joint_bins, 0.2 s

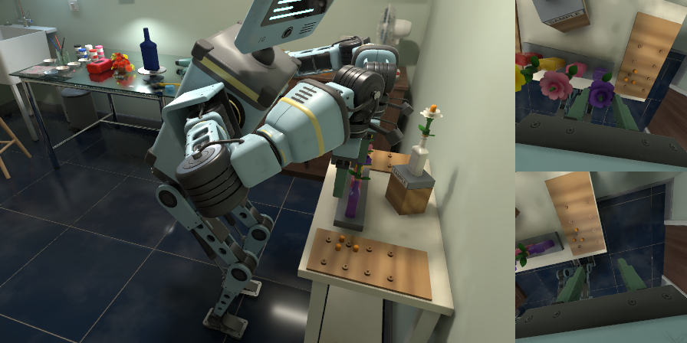R joints 141 68 -83 116 109 -110 52, 414 -343 1057, 0 -1 -100, 0 -100 1, 60. L joints 138 -8 -89 74 -72 93 -99, 452 -122 1014, 0 0 -100, -1 -100 0, 42. Torso joints 364. Base. Camera 429 -973 1479, -25 80 -55, 95 31 1

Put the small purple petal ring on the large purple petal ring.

128 128 128 128 128 128 128 139 128 128 128 128 128 128 128 113 128 128 128 128
